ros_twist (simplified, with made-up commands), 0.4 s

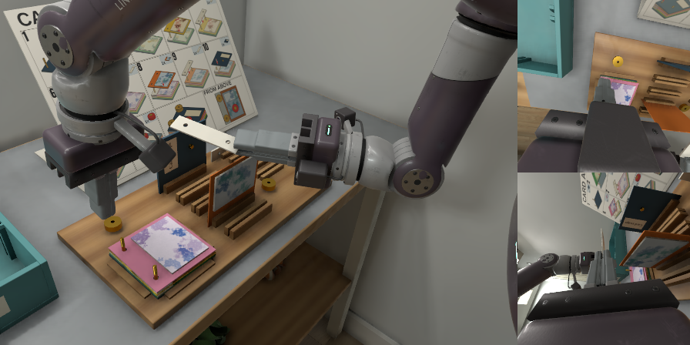R 488 43 155, 94 33 -1, 10 -32 -94, 2. L 600 196 99, 14 -2 -99, -20 -98 -1, 0. Base. Camera 252 455 450, 37 -72 -59, -87 -50 7

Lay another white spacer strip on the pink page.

right_twist: {linear: {x: -0.041, y: 0.231, z: -0.076}, angular: {x: 0.69, y: 0.11, z: -0.60}}
right_gripper: {position: 0.000}
left_twist: {linear: {x: 0.000, y: 0.001, z: 0.000}, angular: {x: 0.00, y: 0.00, z: 0.00}}
left_gripper: {position: 0.000}
cmd_vel: {linear: {x: 0.000, y: 0.000}, angular: {z: 0.000}}
